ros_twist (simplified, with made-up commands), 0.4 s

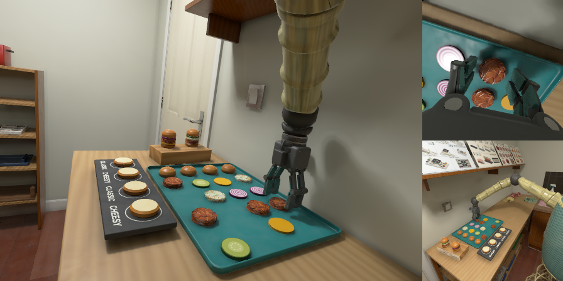R 916 -172 37, 0 0 -100, -6 -100 0, 71. Base. Camera 415 -539 285, 54 81 -21, 84 -53 14

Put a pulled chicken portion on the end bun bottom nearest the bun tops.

twist: {linear: {x: -0.001, y: -0.001, z: -0.024}, angular: {x: 0.00, y: 0.00, z: 0.00}}
gripper: {position: 0.071}
cmd_vel: {linear: {x: 0.000, y: 0.000}, angular: {z: 0.000}}
